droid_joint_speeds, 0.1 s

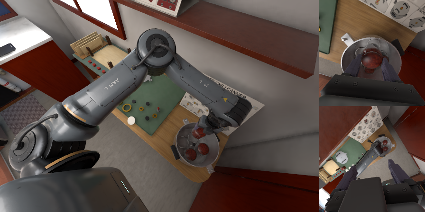R joints 152 2 -137 52 74 111 -53, 450 -13 747, 16 11 -98, -31 -94 -15, 94. L joints 105 4 -115 88 -67 16 16, 479 -6 208, -1 0 -100, 38 -92 -1, 59. Torso joints 767. Base. Head 47 63. Camera 203 46 790, 31 33 -89, 73 -68 0

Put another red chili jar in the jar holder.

[0.01, -0.01, -0.07, 0.05, 0.15, -0.06, 0.10, 0.00, -0.41, -0.15, -0.17, -0.30, 0.19, -0.26, -0.11, 0.48, 0.024, 0.000, 0.000, 0.00, 0.00, 0.00]
